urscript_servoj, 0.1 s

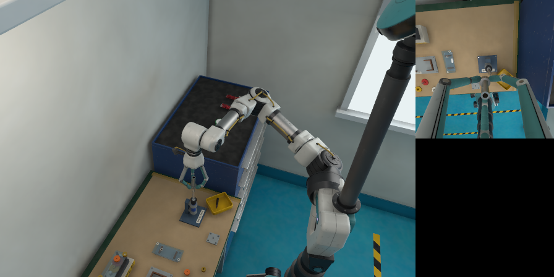R joints 113 40 -92 112 106 -94 -155, 549 -122 249, 0 0 -100, -68 -74 -1, 21, tips 0 -16 199, 15 9 199, -14 8 199. Torso joints 300. Camera 357 721 1340, 12 -72 -69, -98 -20 4
servoj([1.9707, 0.7003, -1.6053, 1.9494, 1.8577, -1.6389, -2.7133])
rq_move(225)
set_thumb([0.000, -0.016, 0.199])
set_index([0.015, 0.009, 0.199])
set_middle([-0.014, 0.008, 0.199])
set_torso([0.300])

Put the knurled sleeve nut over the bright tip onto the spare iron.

servoj([1.9664, 0.7268, -1.6126, 1.9476, 1.8539, -1.6501, -2.7457])
rq_move(247)
set_thumb([0.000, -0.004, 0.195])
set_index([-0.002, -0.001, 0.192])
set_middle([0.003, -0.002, 0.192])
